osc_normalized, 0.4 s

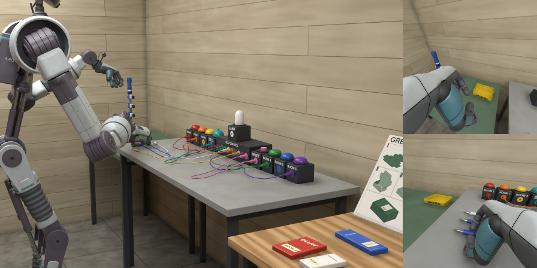R 610 249 0, 14 47 -87, 99 -3 15, 4, tips 25 40 131, 27 75 134, 8 54 91. L 594 554 301, 30 -36 -88, -76 -64 0, 10, tips 24 -37 133, 26 -80 135, 9 -54 93. Base. Camera -360 -2345 553, 45 87 -17, 89 -46 -1

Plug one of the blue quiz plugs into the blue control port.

[-0.022, 0.000, -0.005, 0.012, 0.042, 0.000, 0.95, -0.006, -0.015, 0.021, -0.007, 0.036, 0.021, 0.002, 0.001, 0.011, 0.000, 0.000, 0.000, 0.000, 0.000, 0.000, 0.84, 0.000, 0.000, 0.000, 0.000, 0.000, 0.000, 0.000, 0.000, 0.000, 0.000, 0.000, 0.000]
